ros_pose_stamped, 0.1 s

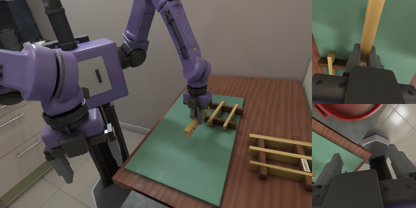R 536 -56 236, 0 1 -100, -21 -98 -1, 94. L 400 339 89, 0 0 -100, -91 -41 0, 18. Base. Camera 835 -24 520, -78 35 -52, 48 87 -14
right_pose: {position: {x: 0.5357, y: -0.0558, z: 0.2365}, orientation: {x: -0.995, y: 0.103, z: 0.001, w: 0.003}}
right_gripper: {position: 0.0940}
left_pose: {position: {x: 0.3995, y: 0.3388, z: 0.0890}, orientation: {x: -0.840, y: 0.542, z: -0.002, w: 0.001}}
left_gripper: {position: 0.0180}
base: {forward: 0.0000, left: 0.0000, turn_left: 0.000}

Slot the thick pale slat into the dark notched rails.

right_pose: {position: {x: 0.5358, y: -0.0547, z: 0.2367}, orientation: {x: -0.995, y: 0.103, z: 0.001, w: 0.003}}
left_pose: {position: {x: 0.3545, y: 0.4040, z: 0.0859}, orientation: {x: -0.842, y: 0.539, z: -0.001, w: -0.001}}
left_gripper: {position: 0.0003}
base: {forward: 0.0001, left: 0.0000, turn_left: 0.000}
